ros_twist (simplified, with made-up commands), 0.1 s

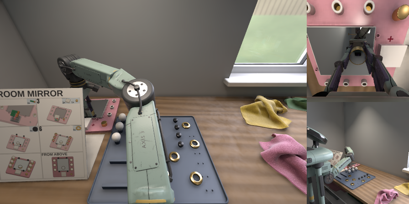R 758 341 42, 0 0 -100, -100 -7 0, 45. Base. Camera 244 0 445, 83 0 -56, 0 -100 0

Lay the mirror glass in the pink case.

twist: {linear: {x: 0.000, y: 0.000, z: 0.000}, angular: {x: 0.00, y: 0.00, z: 0.00}}
gripper: {position: 0.056}
cmd_vel: {linear: {x: 0.000, y: 0.000}, angular: {z: 0.00}}
